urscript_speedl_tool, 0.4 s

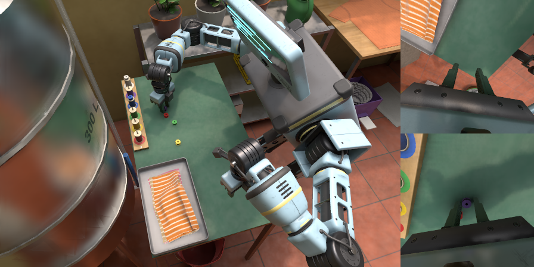R -155 967 804, 1 100 0, 54 -1 84, 29. L 118 819 351, 0 100 0, 80 0 60, 40. Base. Camera 983, 0 82 57, 100 0 0

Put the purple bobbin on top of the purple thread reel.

speedl(in_tool([0.000, 0.000, 0.000, 0.00, 0.00, 0.00]), a=5) # right
rq_move(201) # right
speedl(in_tool([0.000, 0.000, 0.000, 0.00, 0.00, 0.00]), a=5) # left
rq_move(162) # left
set_base([0.000, 0.000, 0.000])
